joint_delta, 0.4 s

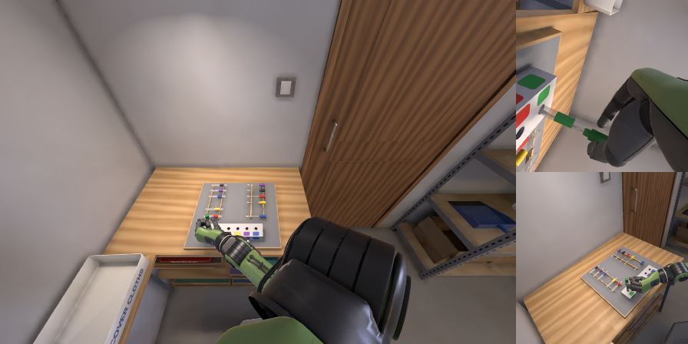R joints -17 4 111 -16 -75, 491 -219 134, 76 -59 -28, 61 79 2, 11, tips 15 29 124, 15 65 125, 7 44 74, -10 40 66. Torso joints 800. Base. Head -51 44. Camera 101 -64 759, 45 -56 -69, -78 -63 0

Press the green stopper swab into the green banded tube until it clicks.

R539504566280595501t500500500i500500500m500500500r500500500
